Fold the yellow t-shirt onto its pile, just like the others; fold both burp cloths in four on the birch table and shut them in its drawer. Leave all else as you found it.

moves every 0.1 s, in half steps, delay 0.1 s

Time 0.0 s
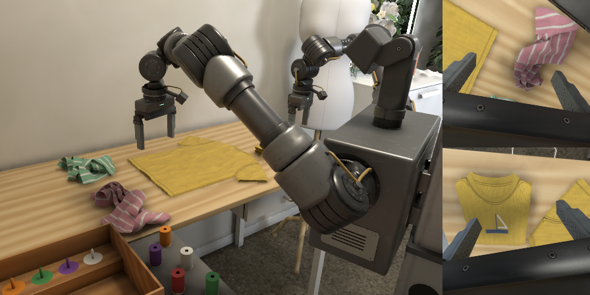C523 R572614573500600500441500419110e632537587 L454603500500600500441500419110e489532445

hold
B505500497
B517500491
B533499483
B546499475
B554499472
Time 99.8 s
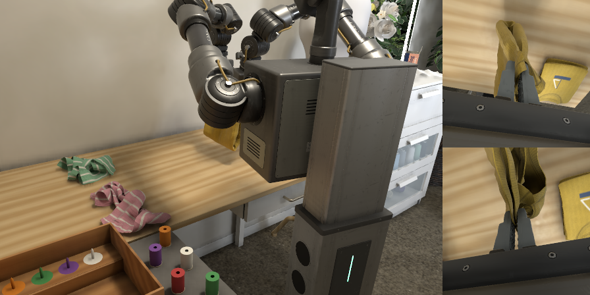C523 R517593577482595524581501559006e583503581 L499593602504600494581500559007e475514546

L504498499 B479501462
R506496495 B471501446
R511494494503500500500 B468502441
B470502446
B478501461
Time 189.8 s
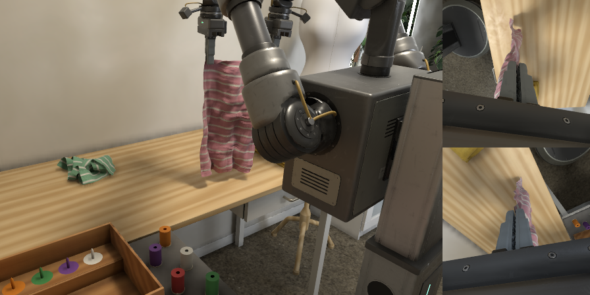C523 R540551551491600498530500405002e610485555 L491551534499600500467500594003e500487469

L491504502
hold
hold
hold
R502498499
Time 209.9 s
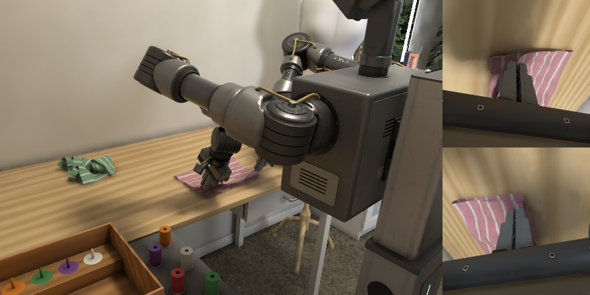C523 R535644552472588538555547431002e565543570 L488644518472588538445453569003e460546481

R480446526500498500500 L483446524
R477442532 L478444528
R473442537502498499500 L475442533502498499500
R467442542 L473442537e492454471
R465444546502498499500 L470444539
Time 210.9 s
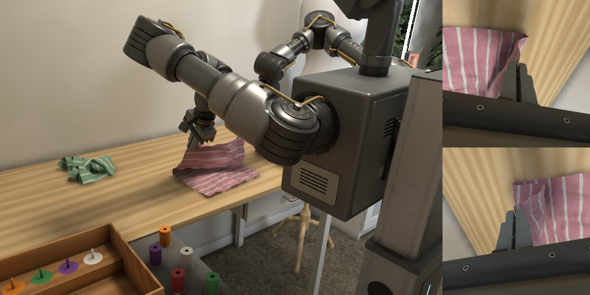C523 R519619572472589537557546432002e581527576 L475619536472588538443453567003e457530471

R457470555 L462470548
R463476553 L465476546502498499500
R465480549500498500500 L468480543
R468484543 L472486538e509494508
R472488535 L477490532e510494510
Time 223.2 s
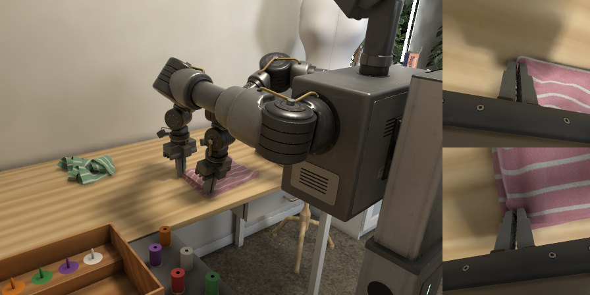C523 R492653519486597520574497567005e542558542 L468654547504600499574498567004e471557492

R503506503 L503504503
hold
R503506503
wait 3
R504500505 L503496503
R507492505498500501500 L505488506
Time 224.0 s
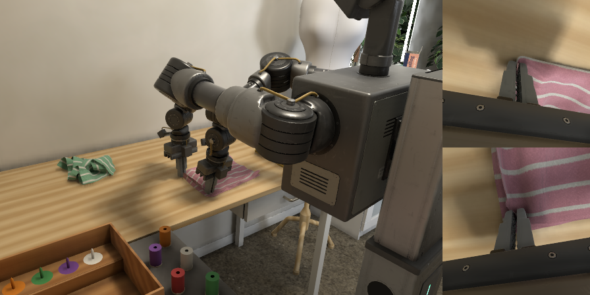C523 R493653520486597520574497567005e542558542 L468654548504600499574498567004e471556492

R509480508 L509478508501502502500
R510470510498500504495 L510470510
R514460512 L514460512503500503500
R517458512498500504500 L517456515503500503500
R519456518498500504500 L522456518
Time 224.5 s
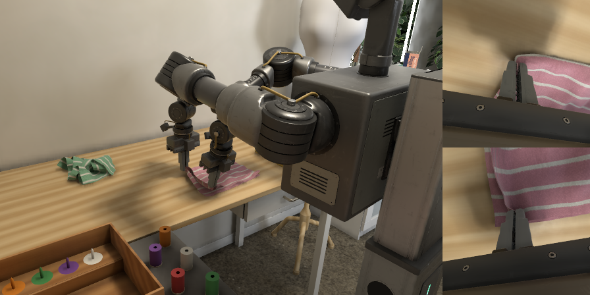C523 R496646522483597519574500567001e546552548 L471646550502600500575499566004e472551493

R523458520498500504500 L526458520501502502500
R526458523498502504500 L529458523503502503500
R529460523498502504500 L529460523
R529466523497500503500 L529466523503500503500
R528472522497500503500e532472533 L529472523503500503500
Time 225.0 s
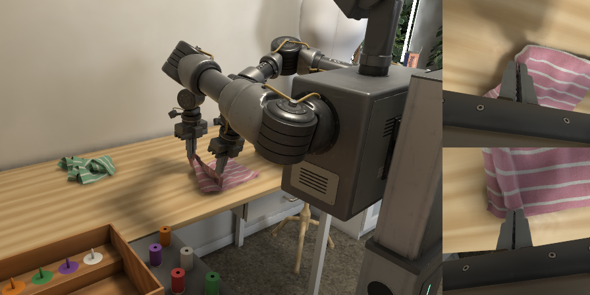C523 R502636527480596517575504566001e552545557 L477637556500600502575499566004e477545496

R525480521497500503500 L526478523
R522484521498500504500 L523484520
R518490516 L518488516501500502500
R514494512 L514492512
R508498507 L508496507
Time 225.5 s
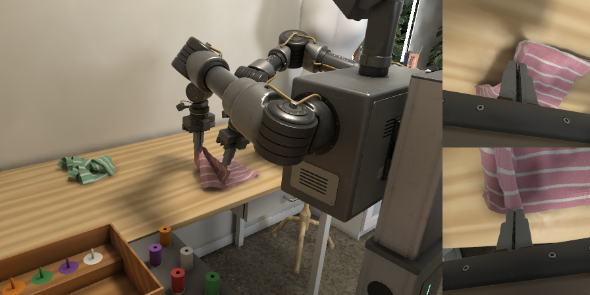C523 R507633532478596515574507566001e558542563 L482633560498600503576500566004e483544498

R504498502
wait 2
R500500500
R496500498 L499502498
R492502493 L493502495
R488504489 L487502490
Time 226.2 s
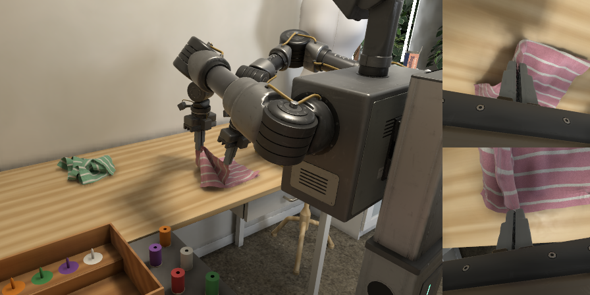C523 R507632532478596515575506566001e558542563 L482633560498600503576500566004e483544498

R483504485 L483504485497500500500
R481506482502500499500 L481506482
R479510481 L479510481
R479514481500500497500 L477512480499500498500
R477516480500500497500 L477516480497498497500
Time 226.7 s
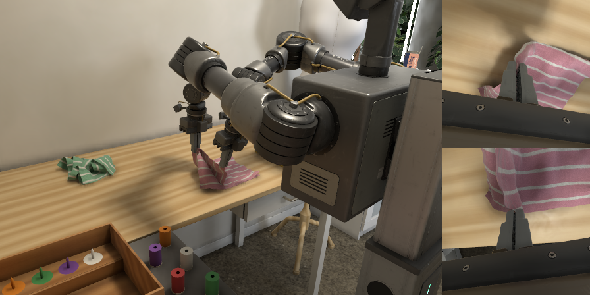C523 R503634528479596516575505566001e554544558 L478634557498600502576500566004e478544496

R477520480500500497500 L477520480
R479524481 L478524479497500497500
R481526482503500497500 L479526481496500498500
R481530482 L481528482
R483532485502500496500 L483530485497498500500
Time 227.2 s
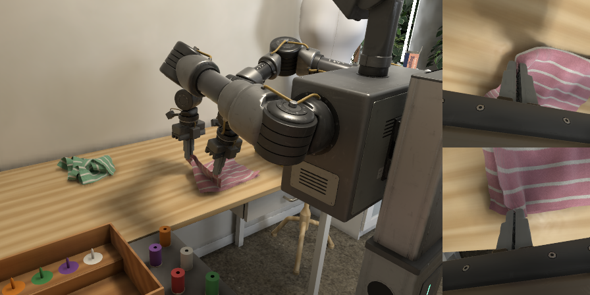C523 R497639523481597517575503566001e548548551 L473640552501600499575500566004e474548494

R487532487 L484532487
R488532489 L487532490499500498500
R490530490502498499500 L490530490499500498500
R492526493 L492526491
R494524492 L493522495
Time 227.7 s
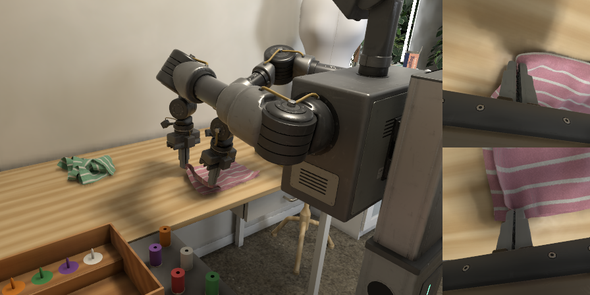C523 R494647521483597518574501567001e544554546 L470647549502600498575500566004e472553493

R496516495500500500510 L495516497499500498500
R497508497499500498508
R496502498500500500514
R496498498
R496498495500500500514
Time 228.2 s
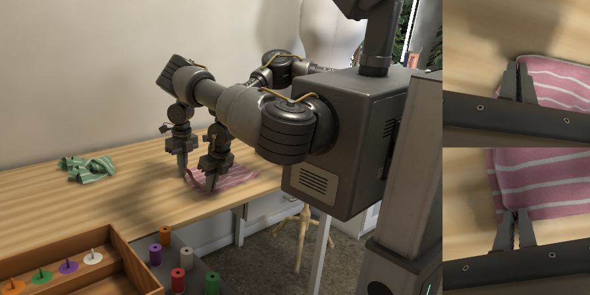C523 R493650520483597518574500567014e544556545 L469650548503600497575500566004e472554493

R496498495
R496498495500500500508
R496498498
R496494498500500500503
R499490498
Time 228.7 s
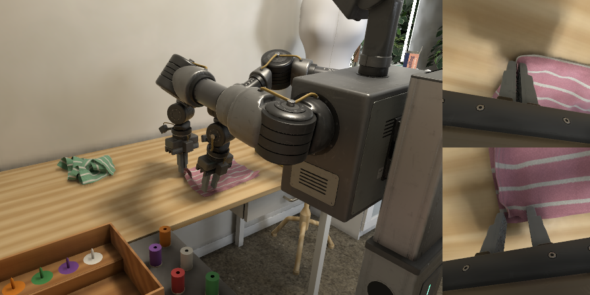C523 R492649519484597518574500567034e543556544 L469650548502600497575500566004e472554493

R500482497500500500505
R500476497
R500476497500500500504
R500478497
R500484497
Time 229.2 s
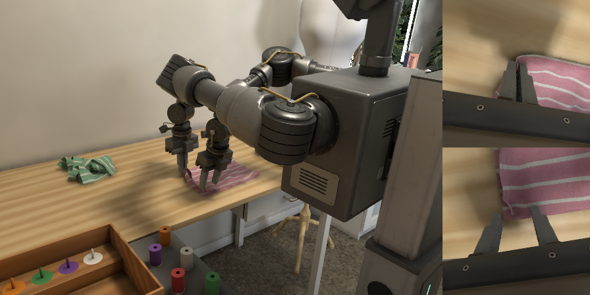C523 R492645518484597518574500567043e543552543 L469650548502600497575500566004e472554493

hold
R500498500
hold
hold
R500504500
R501508502
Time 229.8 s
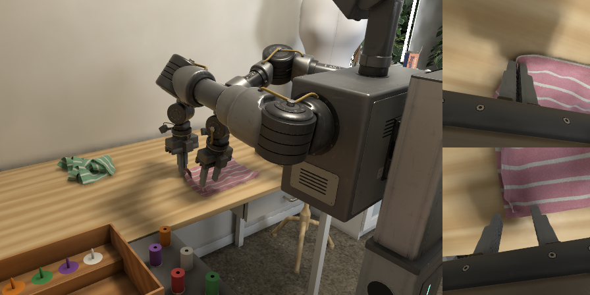C523 R492644518484597518574500567043e543552543 L469650548502600497575500566004e472554493

R501516502
R501522504
R501528504502500499500
R499530506
R499530506
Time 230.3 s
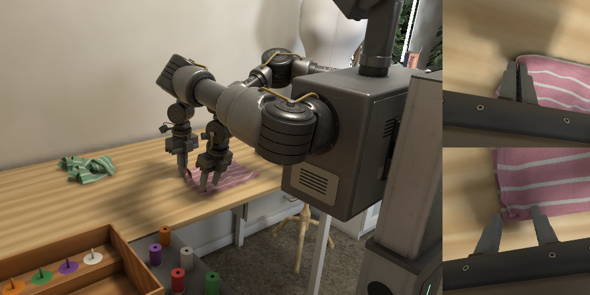C523 R492649519484597518574499567043e543556543 L469650548502600497575500566004e472554493

R501526504
R503522503
R501514502
hold
hold
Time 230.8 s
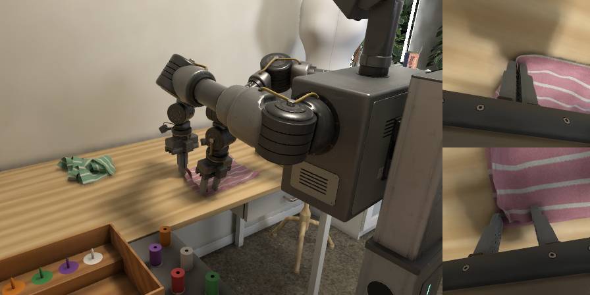C523 R492653520484597519574499567042e543558543 L469650548502600497575500566004e472554493

hold
R501506502500500500494
R503506503500500500490e500498500
R504506505e500496500
R503506503500500500494
R504506502
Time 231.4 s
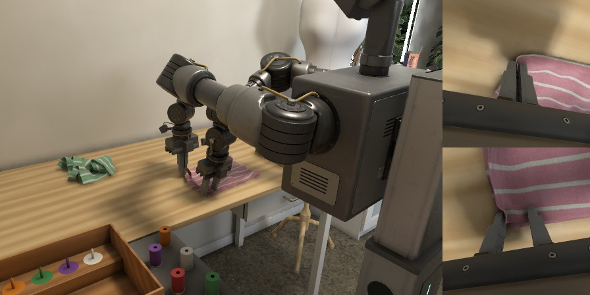C523 R493653520485597519574498567028e543557543 L469650548502600497575500566004e472554493

R504506502497500500495
hold
R504506502498500501496
R505506503
R504506502500500500494
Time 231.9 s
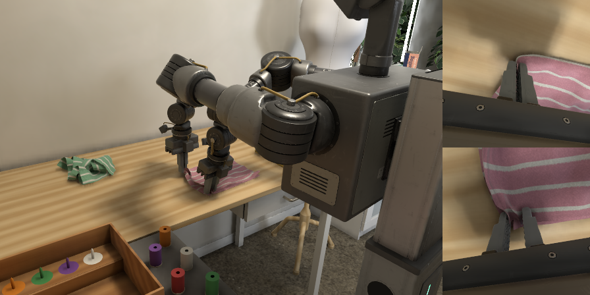C523 R494653521485597519574499567018e543557544 L469650548502600497575500566004e472554493

R505506503
R504506502500500500496
R505506503
R504506502500500500497
R505506503
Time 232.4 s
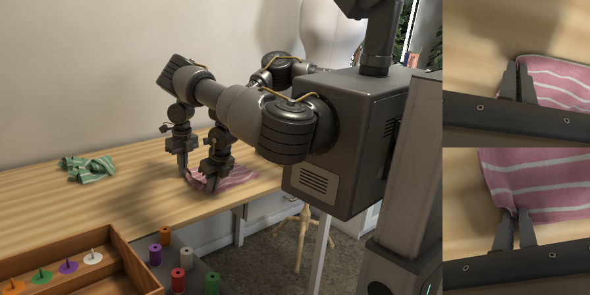C523 R494653522484597519574499567006e544557545 L469650548502600497575500566004e472554493

R505506503499500498500
R507506505
hold
R505506503500500500490
hold
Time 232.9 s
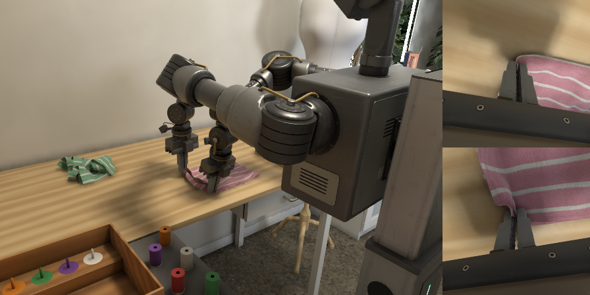C523 R495653522485597519574499567003e544557546 L469650548502600497575500566004e472554493

hold
hold
R503498503 L501494502501500502500
R505490506 L504486505
R508478509498500501500 L509476508501500502500
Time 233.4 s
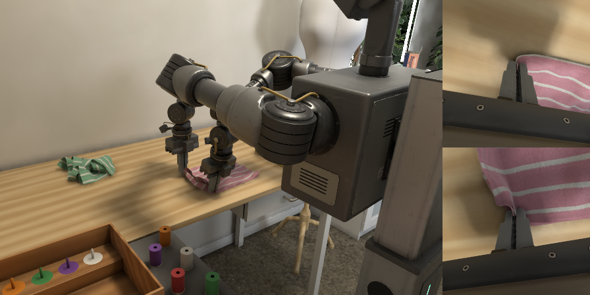C523 R496652523485597519574499567003e545556547 L469649549502600498575500566004e472553493

R510470510500502503500 L513470510501500502500
R513464510500502503500 L517464512503502503500
R516462510500502503500 L520464515504502502500
R517462515 L520466515504502502500
R516468513500500503500 L518470516
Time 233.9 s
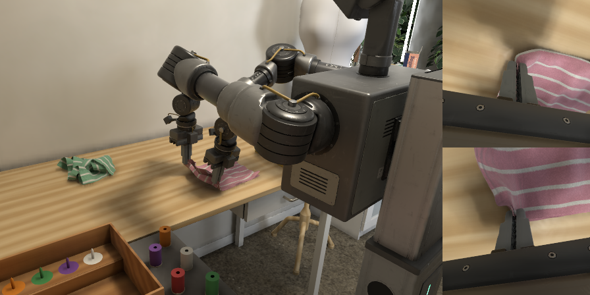C523 R499644525483597519575501566003e548551552 L473641552500600500575500566004e474548494

R513474513 L516476513503500503500
R512482508 L513484510
R507490505 L508492507
L503496503
hold
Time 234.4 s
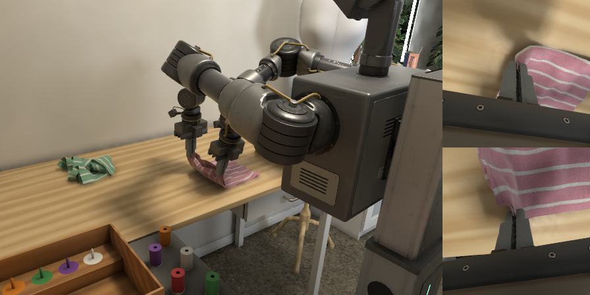C523 R501640527482597519575501566003e550548554 L475637554499600501575500566004e476546495

hold
R505494503500500503500 L507494505
R509486508497500505500 L513488510500500503500
R517478515495500507500 L521482517
R523476520493500508500 L525480521498500504500
R529478523493498508500 L531480526497500505500
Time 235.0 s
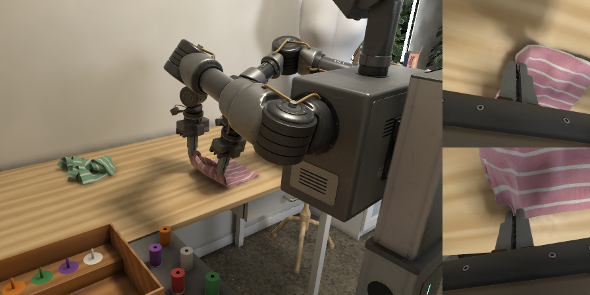C523 R503638529479596517575505566003e555545560 L478635556498600501575501566004e480545497

R527480524493498508500 L533484528498500507500
R527484524493498508500 L535488528498500507500
R526490523493500508500 L531494526
R522496518495500507500 L528498522498500504500
R517498515497498505500 L521502517
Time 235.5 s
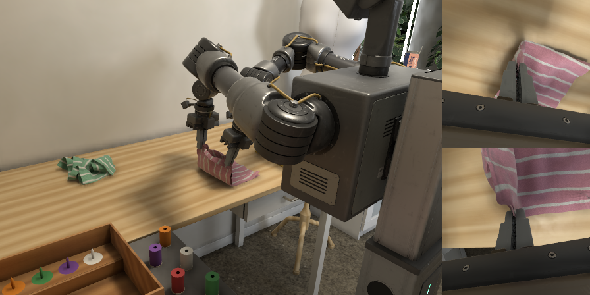C523 R509634535472595511574513566003e565544570 L485632563493600499575506566004e492545504

R509500508 L512502508
R503500503498500501500 L503500503
hold
hold
hold
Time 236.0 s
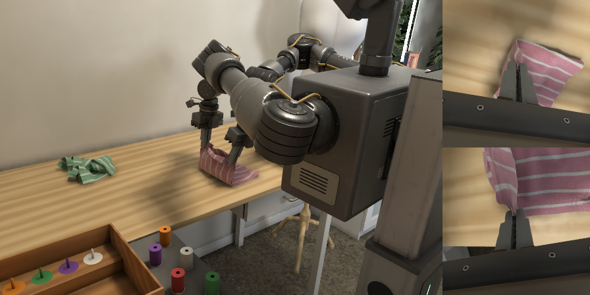C523 R511634536471595510573516566003e567545572 L487632564492600499575507566004e495546505

L499500498
R499500498 L497500497 B500500498
R497500497500498500500 L496500495 B500500495
R496500495 L496500495 B500500491
R495500494 L493500495500498500500 B500500489
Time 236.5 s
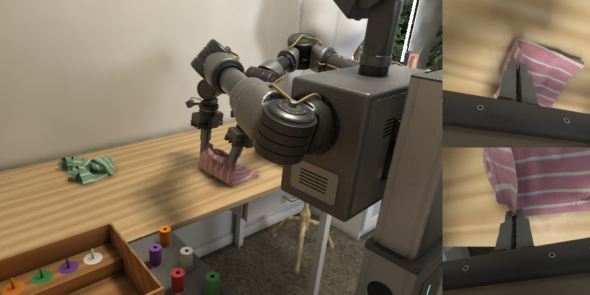C523 R511634537471595510573515566003e568545572 L487632565492600499576507565004e494546505

R492500493500498500500 L490500490 B500500487
R487498490500496500500 L483500485498496501500 B500500485
R484498487500494500500 L479500481500494500500 B500500482
R482500484501494502500 L477500480500494500500e470488485 B500500481
R481500482501494502500e482496484 L474498477500494500500e466484483 B500500479
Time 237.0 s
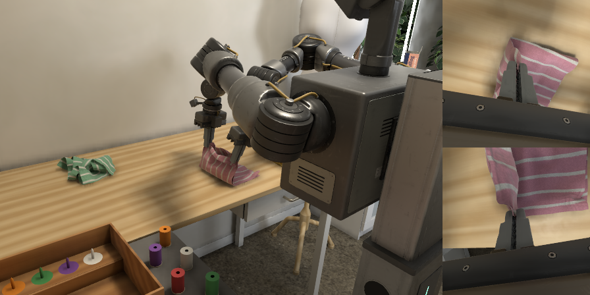C523 R514634539471595511575515564003e573545571 L491632567492600499577507563004e493544509

R475500479500492500500e482494484 L470498475500492500500 B500500478
R472498478500492500500 L466498471500492500500 B500500477
R471500477500492500500 L462500469500490500500 B501500477
R470498475500492500500 L461500467500492500500 B501500476
R470500475498490501500 L459500468500490500500 B500500475
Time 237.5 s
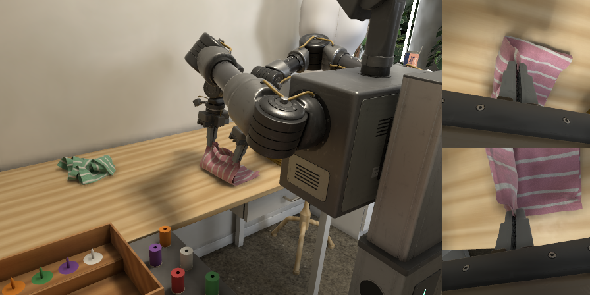C523 R515634540471595512576515563003e578545568 L492632569492600499578507562004e488542512

R470500475498490501500 L461500467500490500500 B500500475
R472500474498490501500 L461498467500490500500 B500500476
R467500472500490500500 L460500466500490500500 B500500478
R466500473500490500500 L457500465499490498500 B500500479
R469500474501490502500 L458500467497490500500 B501500481
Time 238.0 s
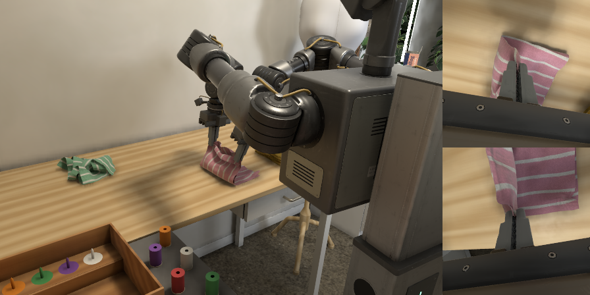C523 R516634540471595511577516562003e582546564 L494632569492600499579507561004e482540515

R471498477501492502500 L461498470500492500500 B501500481
R475500479500492500500 L466500473500492500500 B500500483
R477500480500492500500 L469498474500492500500 B500500485
R478500479500492500500 L472500474 B500500488
R479500483500494500500 L471500477500494500500 B500500491
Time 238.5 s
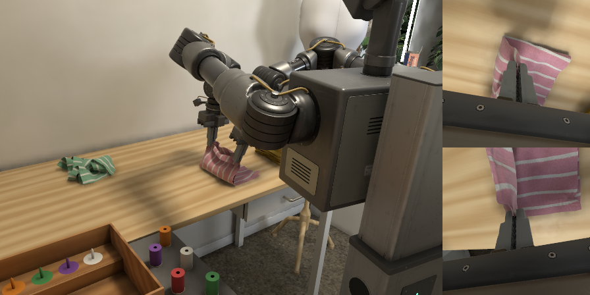C523 R515634540471595511576515563003e584546561 L493632569492600499578507562004e477540516

R482500487500496500500 L477500480500494500500 B500500494
R486500488500496500500 L480498485 B500500496
R490498490 L487500487500496500500
R491498492500496500500 L490500490
R493500495 L491500492
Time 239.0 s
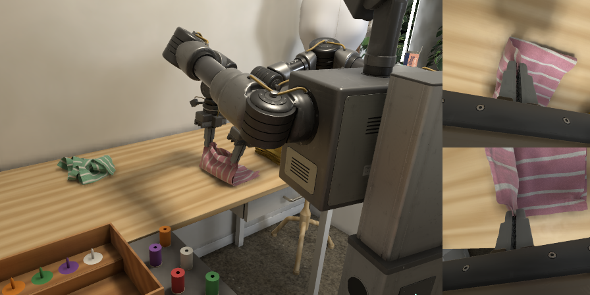C523 R513634538471595511575515565003e582547558 L490632566493600499577507564004e473539515

R495500497
R499500498
L499500498
hold
L500500500
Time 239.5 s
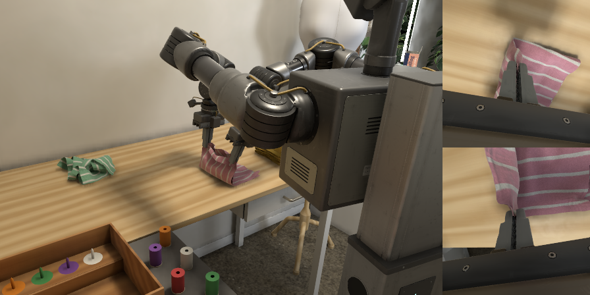C523 R512634537471595511574515565003e582547558 L489632566493600499577507564004e472539514

hold
hold
R504504499498500501500 L507502505498500501500
R506508498498500504500 L512504508498500504500
R512510503497500505500 L520508515497500505500
R516508510496500508500 L522508518496500508500
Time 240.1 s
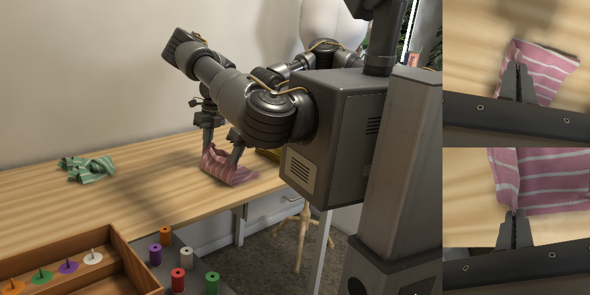C523 R513635537470595510574517565003e583548560 L490633567491600498577508564004e475540516

R521510517495498509500 L528512522495500509500
R523512520493498511500 L529514523493500511500
R526518520493498511500 L530522525492500512500
R525520521492500512500 L530526525493500513500
R525526518492498512500 L529530523493500513500
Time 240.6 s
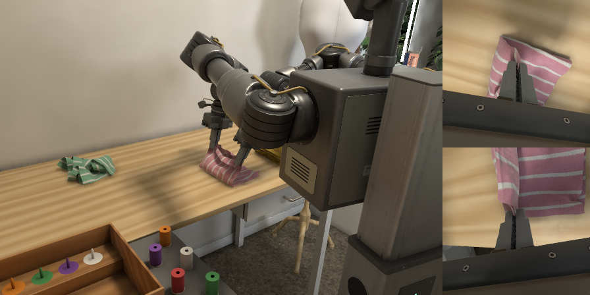C523 R518638541463593505572525565003e594553568 L496637572483598492575518563004e491545525

R522528518492500512500 L526534523493500513500
R520532515493498511500 L523536520492500512500
R516532513493500511500 L521534517493500511500
R513530510495498509500 L517530512495500509500
R511526507495500509500 L513528510495500509500
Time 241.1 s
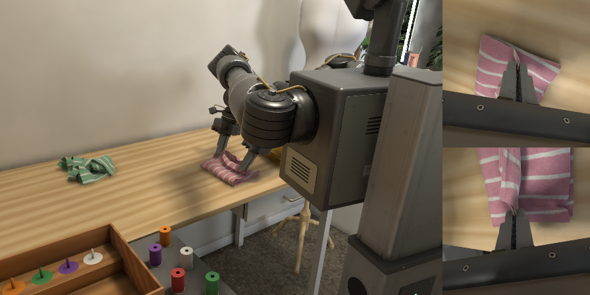C523 R522645545454589499568536564003e606563574 L502645577474596486573529562004e510555531

R508520507496500508500 L509524508496500508500
R507516505497500505500 L508518507498500507500
R503510503
hold
hold
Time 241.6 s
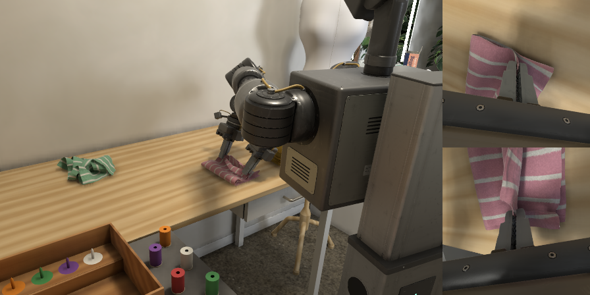C523 R524649546451587497566540563003e610567576 L504649578469594484571534561004e519562532

hold
L500500500
R501498502
R503500503
R505500506
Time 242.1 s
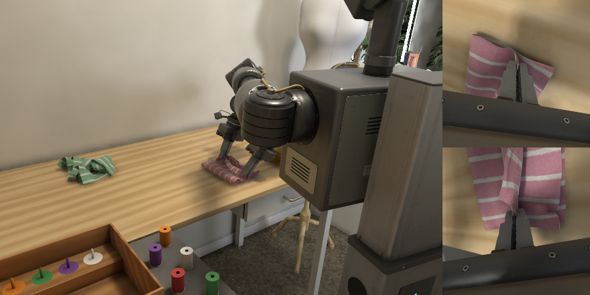C523 R524649547451587497567540563003e610567576 L504649578469594484571534561004e518562532

R506502508
R508500507500500500510 L501500502499500498505
R508500507500500500506 L504500502
R508498507500500500512 L505500503500500500511
R508498507 L507498505
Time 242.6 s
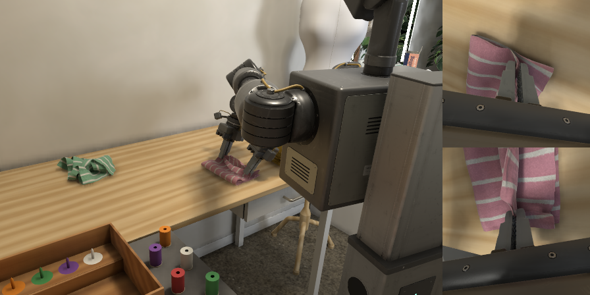C523 R526649548451587497567540563012e612567577 L504649579470594483572534561013e520563532

R508498504500500500510 L507498505500500500508
R508500504 L508498504
R507500505500500500507 L507498505500500500507
R507500505 L507500505
R509496505 L507496505e503490500
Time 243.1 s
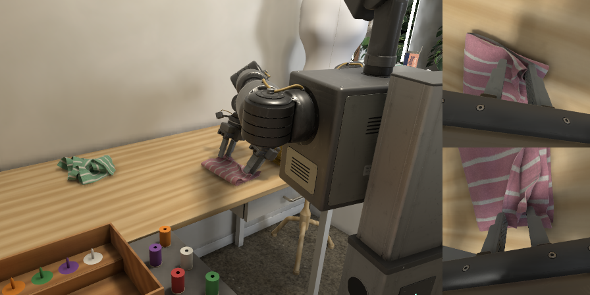C523 R527649550451587497567540563030e614567577 L506649580470594483572534561030e523564532

R511492507499504498500e508486504 L507488502503500497500e490472500
R515486509496510498500 L504476502505500496500e474460500
R516476513495514497500 L505466503505500493500e472452500
R522474511496516495500 L505466503507500492500e462452497
R523462512495518494500 L505458503508500491500e454450493
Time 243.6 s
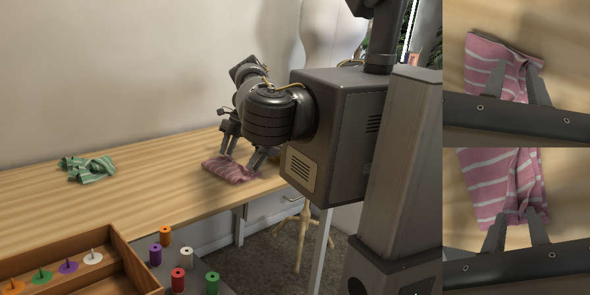C523 R531646552452588498571541557030e617563578 L507645581472595486573530562030e519556532

R525450516493520495500 L500448503510500490500
R528444516492522493500 L496444498510500490500
R532436515492524493500 L489442493510500487500
R534430514494524492500 L484442490510500487500
R537430517494524492500 L476444486510500487500
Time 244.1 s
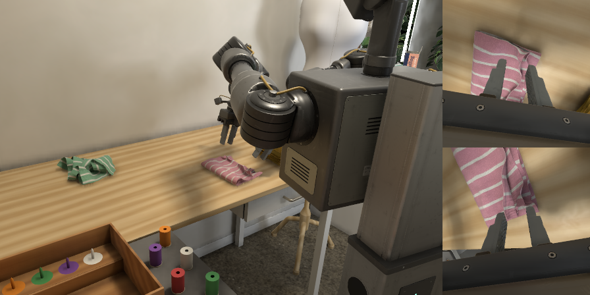C523 R537633555456590501582540542030e622551579 L506632581480598494575519564030e503542528

R537432517492522493500 L469446484511500488500
R539436517493522495500 L464448480511500488500
R541440519493520495500e536442494 L460452478510500490500
R539450517495520494500e531450493 L458458477507500489500
R538458518495518494500 L460464478507500489500
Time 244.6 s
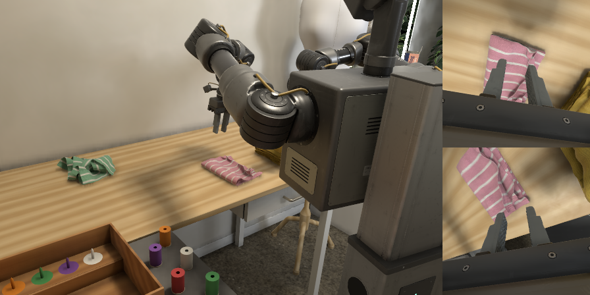C523 R547618560461592504590537524030e630538578 L498620576489599503576506565030e484532518

R535468515495516497500 L462472482507500492500
R530476515495512497500 L468478485505500493500
R523486510497508497500 L478486489
L489492493
hold
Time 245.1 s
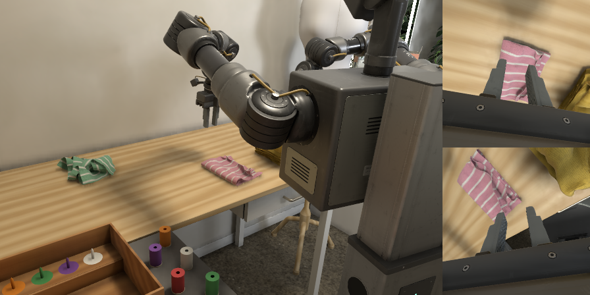C523 R554612563464593505593535513030e636534578 L491614573495600507576499565030e474529512

hold
hold
R500500500 B500500505
B500500519
B500500538
